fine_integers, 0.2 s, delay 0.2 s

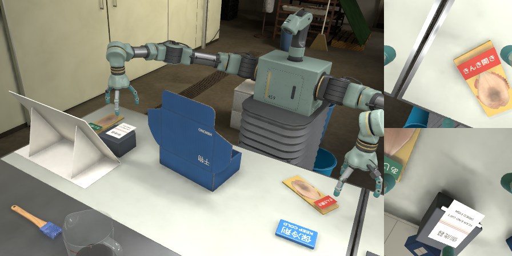R 550 -555 152, 0 0 -100, -13 99 0, 134, tips 0 -75 147, 65 37 147, -65 38 146. L 392 408 110, 0 0 -100, 93 -38 0, 133, tips 0 75 147, 64 -37 146, -65 -38 147. Base. Camera 1427 500 803, -70 -52 -49, -61 79 4
55045,-55484,15188,2107,-31310,-44,13383,0,-7487,14678,6512,3735,14680,-6465,3762,14644,39156,40762,10961,-26049,-17547,-15,13327,0,7473,14702,6427,-3700,14648,-6492,-3760,14691,0,0,0

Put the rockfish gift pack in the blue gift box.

54994,-55441,15229,2106,-31313,-15,13447,0,-7526,14676,6532,3731,14663,-6473,3797,14684,39177,40738,10940,-26049,-17556,-2,13396,0,7472,14698,6461,-3711,14639,-6523,-3769,14683,-522,-5679,19
